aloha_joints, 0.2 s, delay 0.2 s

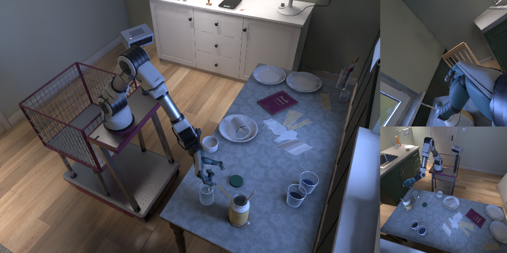R joints 11 32 3 115 38 -46 63, 967 -280 1032, 96 4 -27, 2 -100 -10, 39, tips 15 9 115, 15 84 116, 6 44 74, -10 40 66. Camera 1238 -916 2028, -37 60 -71, 88 48 -6
[0.188, 0.551, 0.047, 2.011, 0.668, -0.811, 1.099, 0.41, 0.015, 0.009, 0.115, 0.015, 0.084, 0.116, 0.006, 0.044, 0.074, -0.010, 0.040, 0.066]

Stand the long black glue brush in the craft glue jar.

done
